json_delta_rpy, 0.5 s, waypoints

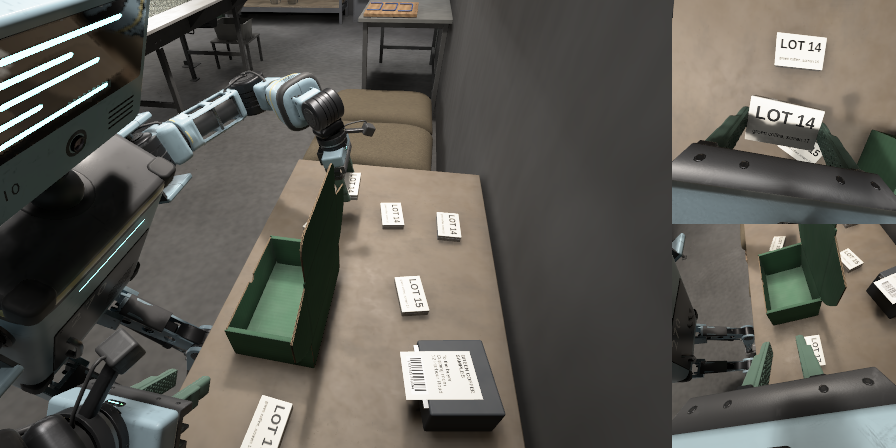R 434 -191 213, 1 69 -72, 100 -1 1, 33. L 529 383 100, 25 6 -97, 5 -100 -5, 89. Base. Camera 657 -321 625, -17 71 -68, 98 20 -3

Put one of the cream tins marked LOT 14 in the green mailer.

{"right": {"position": {"x": -0.1, "y": -0.1, "z": -0.1}}, "left": {"position": {"x": -54.3, "y": -152.7, "z": 30.1}, "rotation": {"roll": 2.8, "pitch": -2.5, "yaw": -1.9}, "grip": 0.76}, "base": {"forward": 0.1, "left": 0.0, "turn_left": 0.0}}
